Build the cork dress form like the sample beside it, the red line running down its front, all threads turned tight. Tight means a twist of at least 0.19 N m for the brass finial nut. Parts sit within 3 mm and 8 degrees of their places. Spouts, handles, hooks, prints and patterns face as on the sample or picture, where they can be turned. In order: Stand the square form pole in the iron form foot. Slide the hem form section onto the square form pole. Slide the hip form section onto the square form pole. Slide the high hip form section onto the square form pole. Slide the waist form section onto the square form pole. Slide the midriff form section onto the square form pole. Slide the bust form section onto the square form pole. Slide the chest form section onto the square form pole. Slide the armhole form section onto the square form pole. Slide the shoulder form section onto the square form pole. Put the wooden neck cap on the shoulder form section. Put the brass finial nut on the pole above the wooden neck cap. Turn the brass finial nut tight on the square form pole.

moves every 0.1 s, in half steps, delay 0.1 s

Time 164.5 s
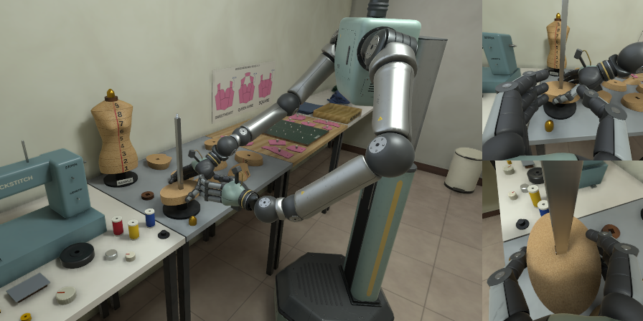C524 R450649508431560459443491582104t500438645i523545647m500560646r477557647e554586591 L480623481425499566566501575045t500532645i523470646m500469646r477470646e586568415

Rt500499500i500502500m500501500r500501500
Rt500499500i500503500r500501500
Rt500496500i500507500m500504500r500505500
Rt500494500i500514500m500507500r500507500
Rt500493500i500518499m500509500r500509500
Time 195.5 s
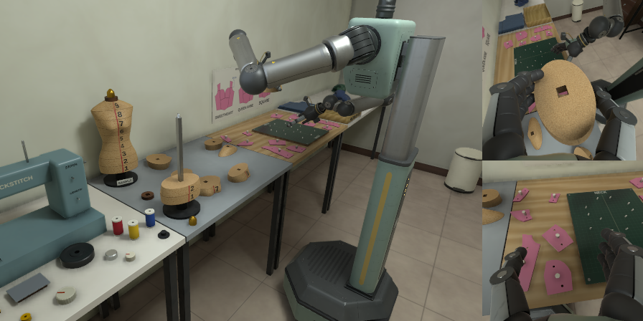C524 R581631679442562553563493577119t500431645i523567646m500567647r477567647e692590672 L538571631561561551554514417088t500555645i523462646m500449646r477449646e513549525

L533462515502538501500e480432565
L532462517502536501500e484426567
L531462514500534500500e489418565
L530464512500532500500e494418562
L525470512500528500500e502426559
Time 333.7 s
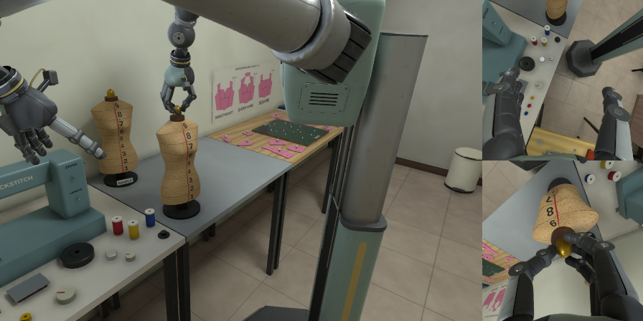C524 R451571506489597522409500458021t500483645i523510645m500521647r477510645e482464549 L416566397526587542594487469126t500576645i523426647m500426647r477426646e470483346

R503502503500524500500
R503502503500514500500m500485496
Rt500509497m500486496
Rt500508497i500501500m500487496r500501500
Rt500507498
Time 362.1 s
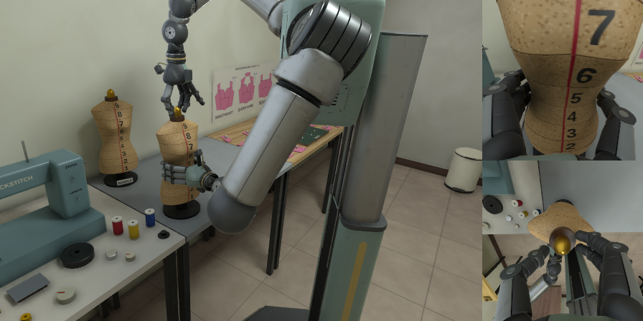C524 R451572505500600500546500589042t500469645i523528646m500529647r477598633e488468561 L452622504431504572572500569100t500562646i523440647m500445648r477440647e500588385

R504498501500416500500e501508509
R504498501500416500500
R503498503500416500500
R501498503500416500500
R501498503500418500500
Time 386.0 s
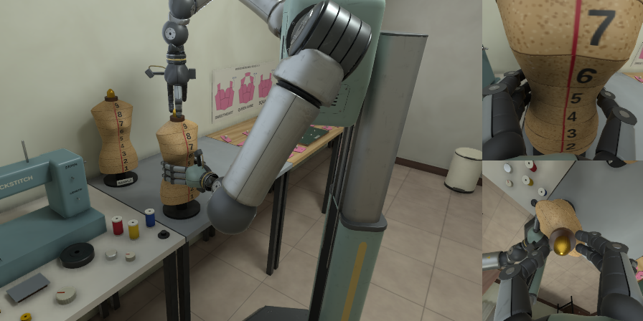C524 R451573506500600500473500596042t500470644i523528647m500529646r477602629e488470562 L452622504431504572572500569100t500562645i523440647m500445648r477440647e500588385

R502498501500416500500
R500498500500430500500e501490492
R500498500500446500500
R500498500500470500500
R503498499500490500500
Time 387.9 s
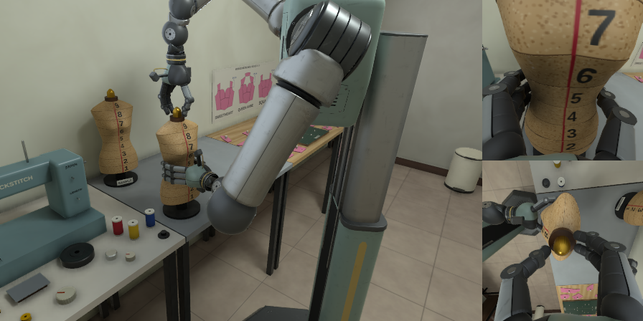C524 R450573507500600500420500560034t500473644i523524647m500525647r477602629e488468562 L452622504431504572572500569100t500562645i523440647m500445648r477440647e500588385

Rt500511500i500490500m500489500
Rt500506500i500495500m500498500
Rt500501500i500499500m500498499
Rt500511495i500493496m500488495r500499501
Rt500523489i500484492m500478491r500496504
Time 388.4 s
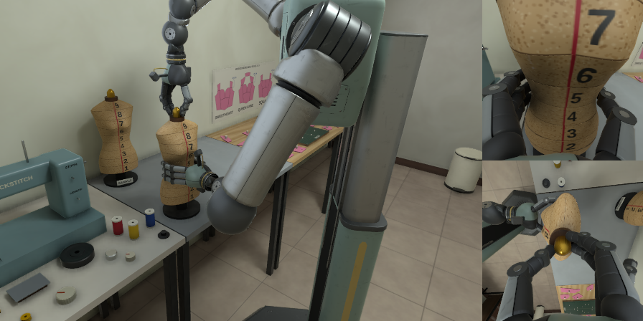C524 R450573507500600500420500560023t500480645i523514647m500520647r477602629e488468562 L452622504431503572572500569100t500562645i523440647m500445648r477440647e500588385

Rt500530483i500479489m500472487r500493506
Rt500529484i500485493m500472487r500493506
Ri500493498m500469486r500493505
R503496497500510500500t500523489i500503503m500472488r500493505
R503496497500530500500t500520491i500506504m500475490r500494504
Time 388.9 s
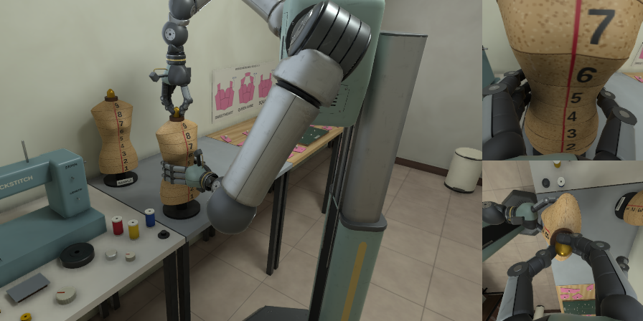C524 R450573507500600500420500560019t500483643i523500640m500520647r477593637e488468561 L451622504431504572572500569100t500562645i523440647m500445648r477440647e500588385

R504498495500554500500r500493504
R504498495500572500500m500474489
R504498495500580500500r500495503e496506500
R504498495500582500500t500523489i500503502m500471488r500495503
R503498493500584500500t500526487i500501501m500469486
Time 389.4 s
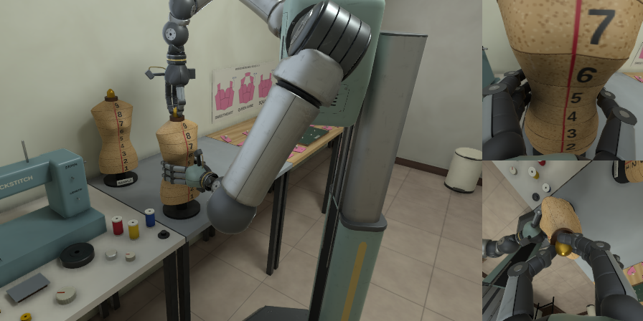C524 R451573506500600500467500595020t500483644i523502641m500520647r477585642e488469562 L452622504431504572572500569100t500562645i523440647m500445648r477440647e500588385

R503498493500584500500t500528484i500499500m500467484r500498501
R500498494500584500500
R500496494500582500500t500528484m500465483e496506500
R500496494500576500500i500499501r500499500
R500498494500564500500
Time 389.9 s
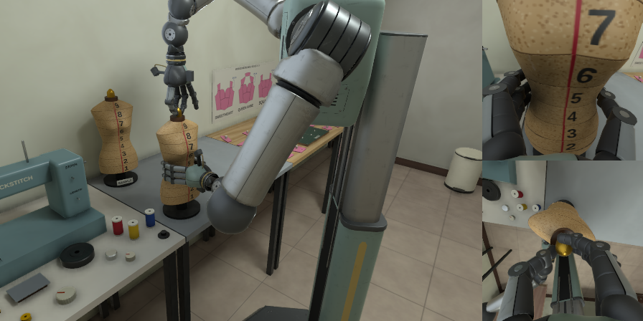C524 R451573505500600500544500590019t500484644i523501641m500520647r477581644e486472563 L452622504431504572572500569100t500562645i523440647m500445648r477440647e500588385

R501496496499542502500t500526486i500502502m500467484r500498501
R501496496499518502500t500521490i500507504m500471487r500497501
Rt500520490i500508504
R503498497498500499500
Ri500507504
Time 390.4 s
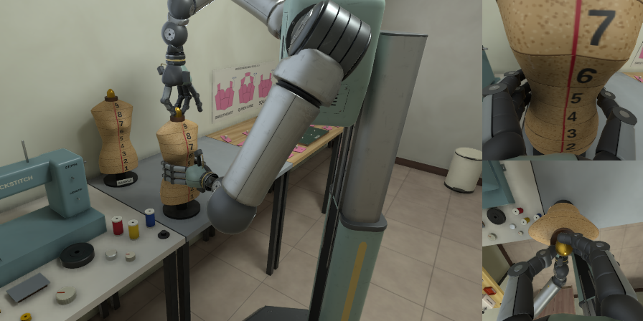C524 R450573505500600500565500576020t500484644i523502642m500521647r477578645e486473563 L452622504431504572572500569100t500562645i523440647m500445648r477440647e500588385

hold
Rt500515494i500505503m500479492
Rt500504499i500501501m500494499
Rt500499500i500500499m500500501
Ri500501500m500501500
Rt500500499
Rt500500499i500502500m500501499
Rt500497499i500504500m500503499
Rt500492500i500513502m500506499r500509495
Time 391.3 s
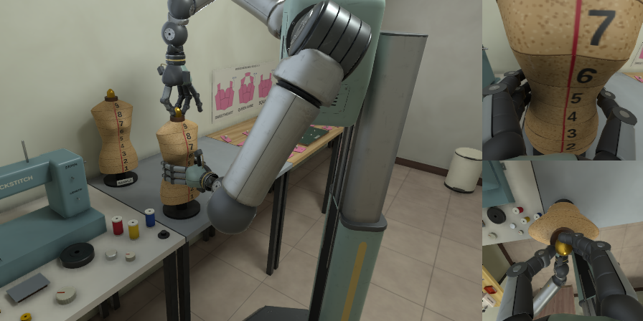C524 R450573505500600499565500576025t500481644i523503642m500523648r477577645e486474563 L452622504431504572572500569100t500562645i523440647m500445648r477440647e500588385

Rt500488501i500525504m500508499r500514492
Rt500491501i500527504m500505500r500514492
Rt500495501i500517503m500501500r500512492
Ri500505501r500510493
Ri500499500r500508494
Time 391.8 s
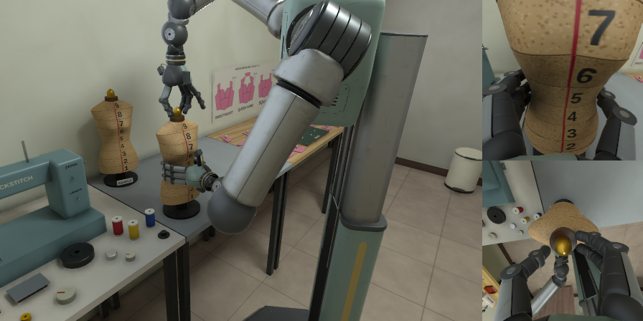C524 R450573505500600499565501576042t500471645i523530646m500530647r477592637e486474563 L452622504431504572572500570100t500562645i523440647m500445648r477440647e500588385

Ri500498500m500499500
Rr500504497
hold
hold
Rr500501499
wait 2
Rt500502500i500498500m500498500
Rt500506500i500495500m500494500
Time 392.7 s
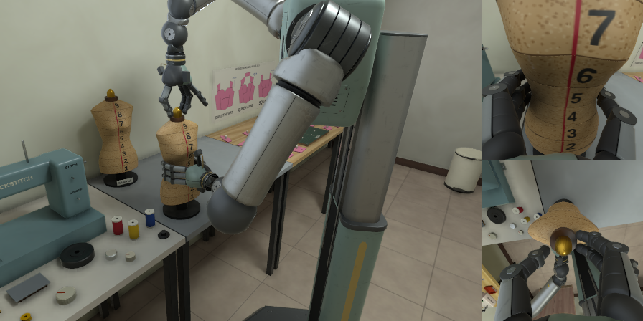C524 R450573505500600499565501576041t500470645i523529646m500529647r477603629e486474563 L452622504431504572572500569100t500562645i523440647m500445648r477440647e500588385

R503498499t500509500i500492500m500491500
Rt500511500i500490500m500489500
Rt500512500i500489500m500489500
Rt500503499i500499499m500498499r500499501
Rt500511494i500493496m500490495r500496504
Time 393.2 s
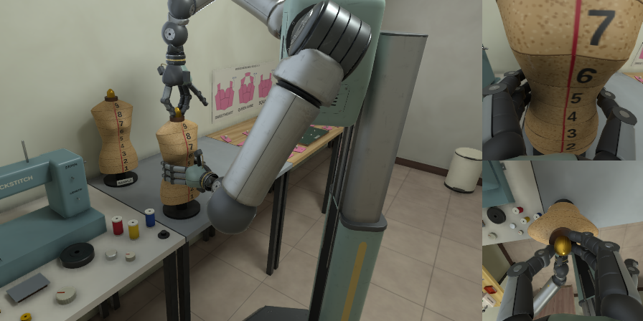C524 R450573505500600499565501576022t500480646i523517647m500520648r477603629e486474563 L452622504431504572572500569100t500562645i523440647m500445648r477440647e500588385

Rt500522488i500486493m500480491r500494505
Rt500527485i500482492m500475489r500494505
Ri500488495m500474489r500494505
Rt500527486i500491497m500471487r500494505
Rt500524488i500498501m500472488r500493505
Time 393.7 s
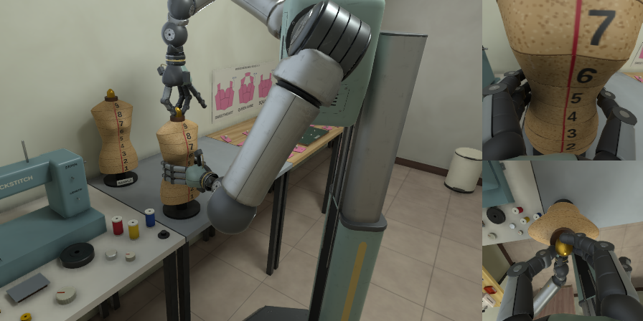C524 R450573505500600499565500576019t500484643i523505640m500521646r477596635e486474563 L452622504431504572572500569100t500562645i523440647m500445648r477440647e500588385

R501496496500504500500t500519492i500502503m500476491r500494504
R501496496500520500500t500518492i500502502
R501496496500538500500r500496503
R499498497500554500500r500495503e498502499
R499498497499564502500r500497502
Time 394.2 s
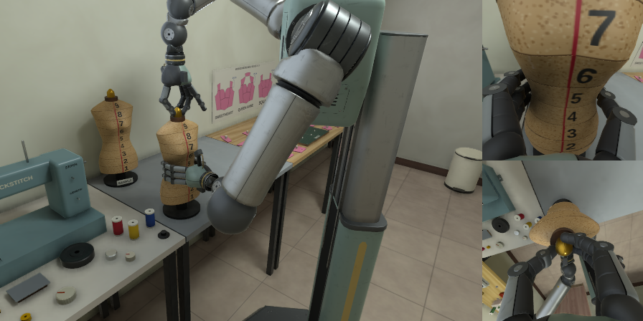C524 R450573505500600500579500561020t500483644i523506642m500521647r477588641e486474563 L452622504431504572572500569100t500562645i523440647m500445648r477440647e500588385

R500496496501570503500r500500499
R500496496500572500500r500500499
R499498497500570500500t500520491i500500501m500475490r500499500
R499498497500570500500r500495503e496504499
R499496497500572500500m500474490r500494503
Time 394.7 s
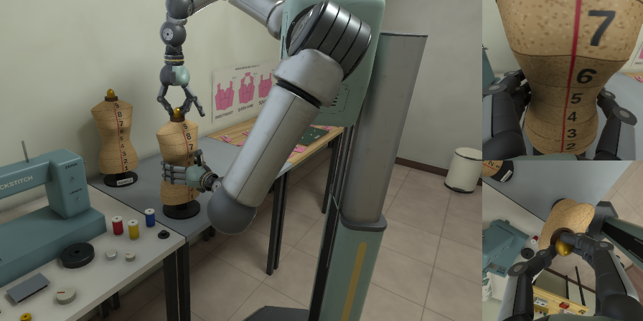C524 R449573505500600500600500500020t500484644i523506642m500521647r477585642e485476564 L452622503431504572572500569100t500562645i523440647m500445648r477440647e500588385

R499496497500568500500
R498498499500556500500
R499498497499544502500m500474489r500498501
R501498498499524502500
hold
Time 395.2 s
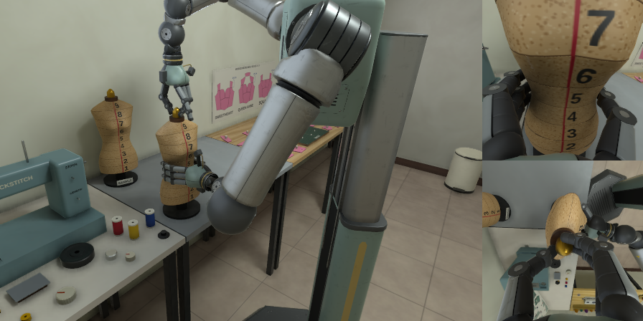C524 R448573505500600500587500450020t500484644i523506642m500521647r477578645e484478564 L452622503431504572572500569100t500562645i523440647m500445648r477440647e500588385

Ri500501501
Rt500522489i500499500m500471487
Rt500517493i500498500m500478492
Rt500505498i500499500m500493498
Rt500499500i500501500m500501500
R503498497
Rt500500499i500502501m500501500
Rt500499500
Rt500497500i500505501m500503500
Rt500492500i500515502m500506499r500509495
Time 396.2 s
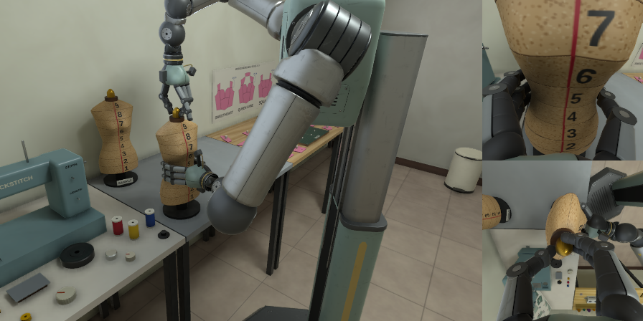C524 R448573505500600499586500449025t500481644i523507642m500524648r477578645e484478564 L452622503431504572572499570100t500562645i523440647m500444648r477440647e500588385

Rt500488501i500524504m500508499r500514492
Rt500491501i500525504m500504500r500514492
Ri500512503m500501500r500513491
Ri500502501m500499500r500512491
Ri500497500r500509493
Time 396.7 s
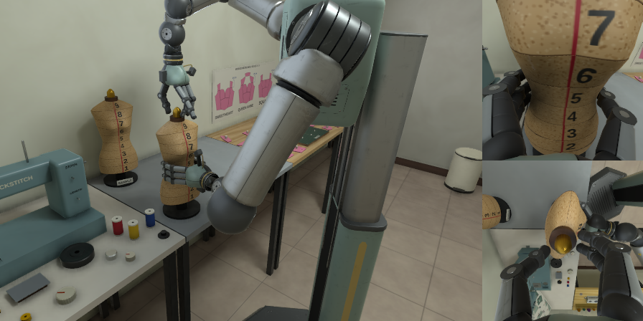C524 R448573505500600499586500449042t500471645i523532647m500530647r477595635e484478564 L452622504431504572572500569100t500562645i523440647m500445648r477440647e500588385

hold
Ri500498500
Rm500499500r500501499
Rr500501499
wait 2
Rt500502500i500498500m500497500
R503498499t500506500i500494500m500494500
Rt500509500i500491500m500491500
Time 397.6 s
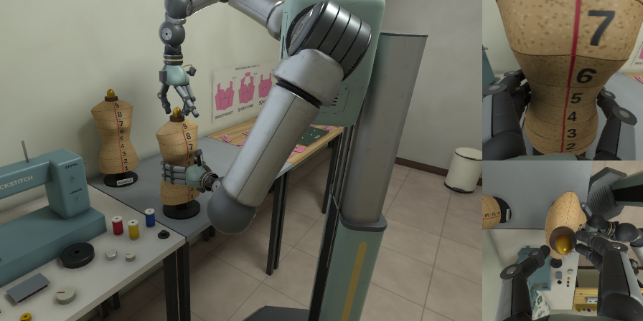C524 R448573505500600499586500449039t500471645i523527647m500527647r477602629e484478564 L452622504431504572572500569100t500562645i523440647m500445648r477440647e500588385

Rt500511500i500489500m500489500
Rt500512500i500489500m500489500
Rt500503499i500498499m500497499r500499501
Rt500511494i500493496m500489495r500495504
R501500498t500522488i500486492m500480490r500494505
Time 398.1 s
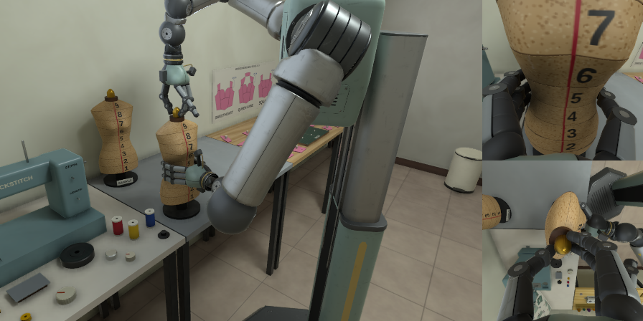C524 R449573505500600499586500449022t500480645i523516646m500520648r477602630e484478565 L452622504431504572572500569100t500562645i523440647m500445648r477440647e500588385

Rt500527485i500482491m500475488r500494505
Rt500525486i500485493r500494505
R503496499500504500500t500527486i500483493m500473488r500494505
R503496499500524500500t500521490i500488496m500478491r500493505e500496496
R501496498502544501500t500518492i500490497m500480493r500493504e501482492
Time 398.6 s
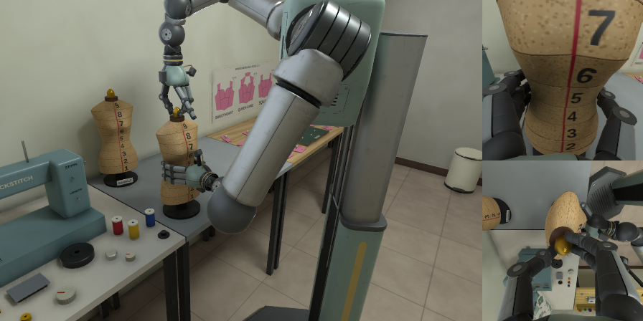C524 R448573505500600499584499446018t500483643i523512644m500519646r477593637e484478565 L452622504431504572572500569100t500562645i523440647m500445648r477440647e500588385

R500496500502562501500r500496503e501482492
R500496500500578500500r500495503
R499496502500584500500
R501496503500582500500r500499501e500508504
R501496503502582501500m500480492r500499500
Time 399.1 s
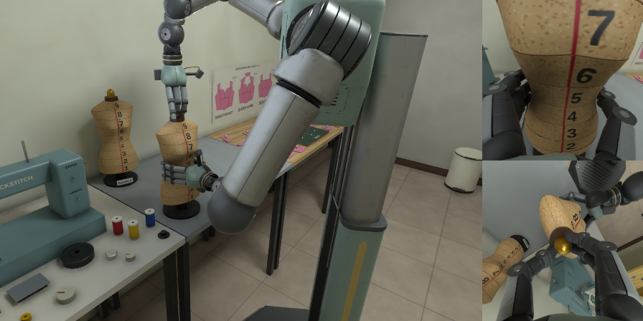C524 R448573506500600499533499406018t500483643i523512644m500519647r477585642e485477564 L452622504431504572572500569100t500562645i523440647m500445648r477440647e500588385

R504496501502582501500e501492496
R504496501500584500500r500500499e504486495
R504496501500580500500r500497501
R504496501500568500500r500495502
R504496500502552501500
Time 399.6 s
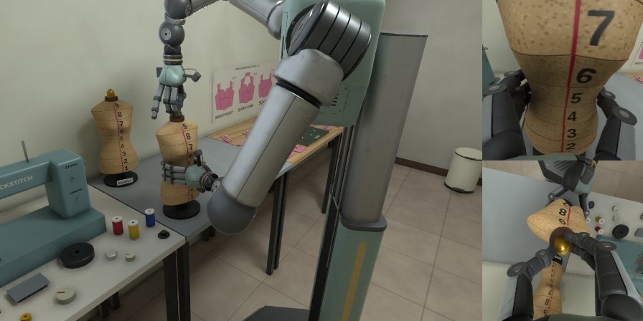C524 R448573507500600499459499409018t500483643i523512644m500519647r477583643e486477565 L452622504431504572572500569100t500562645i523440647m500445648r477440647e500588385

R503496497502528501500t500520491i500489495m500479491r500496502
R501496496500508500500t500523489i500487494m500476490
Rt500526487i500484493m500474488
Rt500527486m500473487
Ri500484492
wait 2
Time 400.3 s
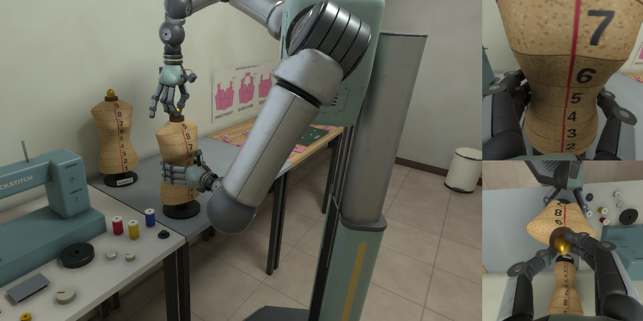C524 R448573507500600500444500417018t500483643i523511644m500518646r477578645e485478566 L452622504431504572572500569100t500562645i523440647m500445648r477440647e500588385

R503494497
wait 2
R503494497500522500500e501494498
R504494500500544500500
R504494500500562500500
R505494498500574500500e503488497
R507494499502578501500
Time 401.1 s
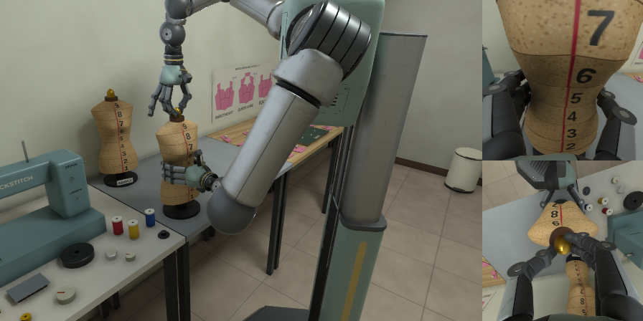C524 R448573507500600499422500437018t500483643i523511644m500518646r477578645e486478566 L452622504431504572572500569100t500562645i523440647m500445648r477440647e500588385

R507494499502580501500e501494498
R505494498500568500500
R503494497500552500500
R503494497500530500500
hold
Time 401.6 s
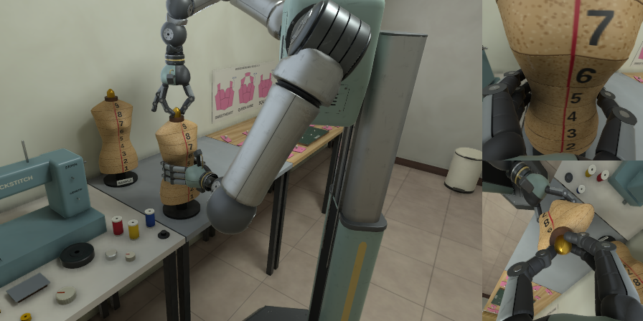C524 R449573508500600500400500496018t500483643i523511644m500518646r477578645e486477566 L451622504431504572572500569100t500562645i523440647m500445648r477440647e500588385

hold
Rt500520491i500488495m500479492
Rt500507498i500496499m500493498
Rt500499500i500501500m500501500
hold
Rt500500499
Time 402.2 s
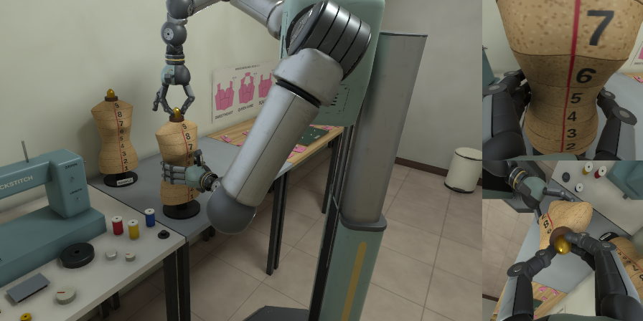C524 R449573508500600500400500500020t500482644i523512645m500520647r477578645e486477566 L451622504431504572572499569100t500562645i523440647m500444648r477440647e500588385

Rt500500499i500501500m500501500
Rt500499499i500503500m500503500
Rt500494500i500510501m500506500r500508496
Rt500489501i500513502m500508500r500515491
Rt500488501i500511502m500506500r500519489
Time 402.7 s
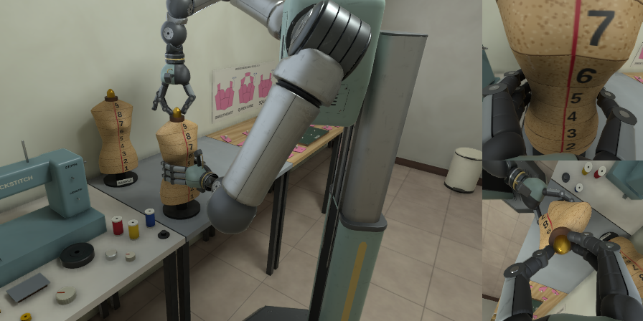C524 R449573508500600500400500501030t500477644i523518645m500524647r477582643e486477566 L452622504431504572572500569100t500562645i523440647m500445648r477440647e500588385

Rt500494501i500507501r500516490
Rr500510493
Rt500501500i500502500r500505496
Rt500501500
R503498499500496500500i500501500r500502498
R501498498500478500500 Lt500465500r500520502
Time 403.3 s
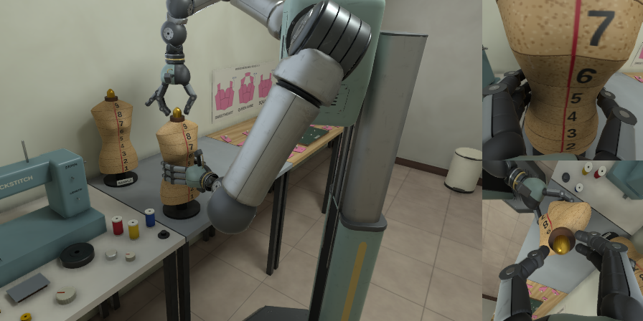C524 R449573508500600500400500501042t500469645i523528647m500529647r477601631e486477566 L452622504431504572572500569100t500562645i523440647m500445648r477440647e500588385

R499498497500458500500
R499498497500438500500r500503498e500490494
R500498496500422500500
R500498496499416502500r500502498
R498498495499414502500e499488493
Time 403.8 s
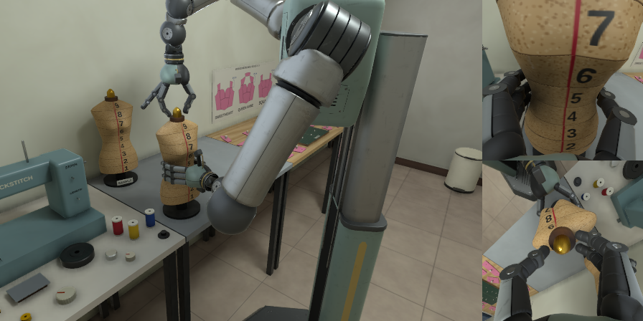C524 R449573507500600500410500457041t500470645i523528647m500529647r477602630e486476565 L452622504431504572572500569100t500562645i523440647m500445648r477440647e500588385

R500498496500416500500
R500498496500416500500
R500500496500416500500e498490488
R500498494500416500500
R501496492500416500500
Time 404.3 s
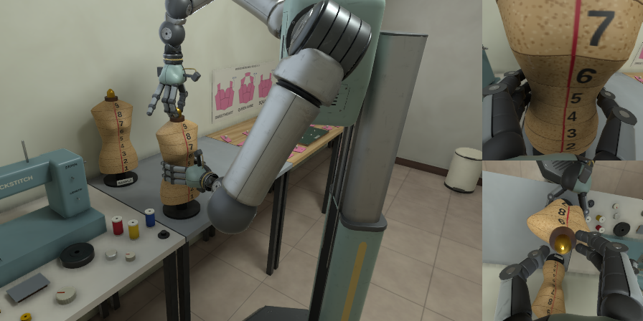C524 R448573507500600499469499405041t500470645i523528647m500529647r477603629e486473563 L452622504431504572572500569100t500562645i523440647m500445648r477440647e500588385

R503498493500416500500
R502498494500416500500e498486488
R504498495500416500500
R505498493500416500500
R505498493500416500500
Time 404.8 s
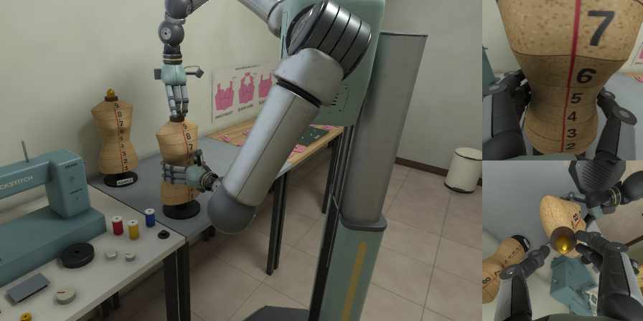C524 R448573506500600500547500412041t500470645i523528647m500529647r477603629e486470561 L452622504431504572572500569100t500562645i523440647m500445648r477440647e500588385

R504498495500416500500e496506500
R506498496500416500500
R506500496500416500500
R506498496499416502500
R506498496499416502500
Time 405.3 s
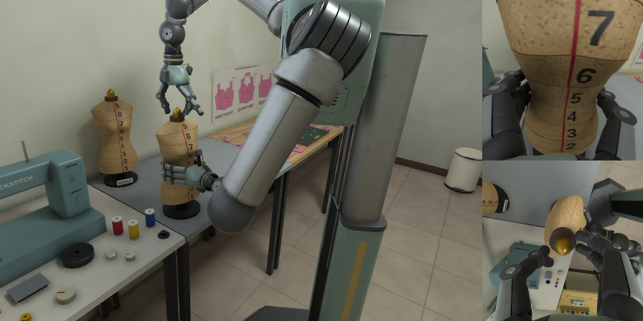C524 R449573505500600500596500472041t500470645i523528647m500529647r477603629e486469561 L452622504431504572572500569100t500562645i523440647m500445648r477440647e500588385

R507498499500414500500
R507498499500416500500e497508501
R507498499500416500500
R506498500500416500500
R506498500500414500500
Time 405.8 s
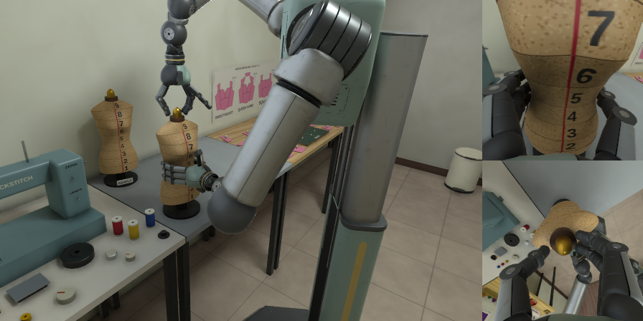C524 R450573505500600499587500550041t500470645i523528647m500529647r477603629e487469561 L452622504431504572572500569100t500562645i523440647m500445648r477440647e500588385

R506498500500416500500
R504498501500416500500e499508504
R504498501500416500500
R503498503500418500500
R504498501500428500500
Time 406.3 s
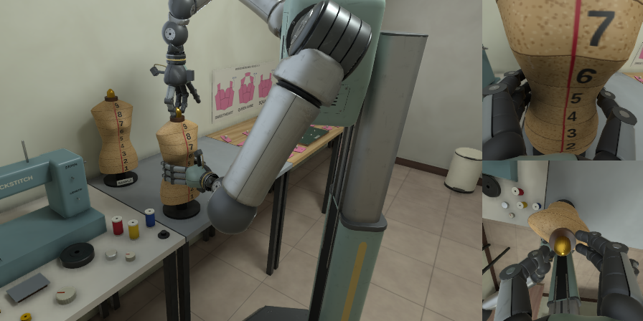C524 R451573506500600500525500597041t500470645i523528647m500529647r477603629e487470562 L452622504431504572572500569100t500562645i523440647m500445648r477440647e500588385

R503498499500446500500
R503498499500470500500
hold
hold
hold
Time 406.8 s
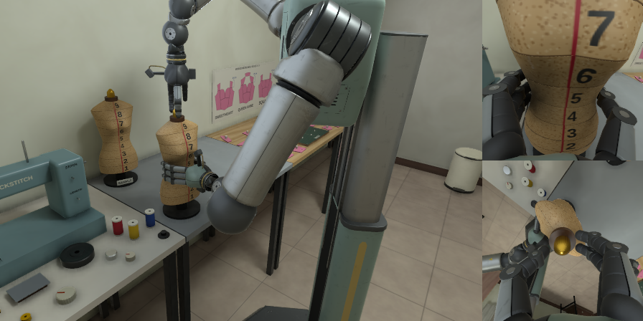C524 R451573506500600500483500599041t500470645i523528647m500529647r477603629e488469562 L452622504431504572572500569100t500562645i523440647m500445648r477440647e500588385

hold
hold
R503500499
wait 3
R501500496t500503500i500497500m500496500
R502500494t500507500i500493500m500493500
Rt500510500i500490500m500490500
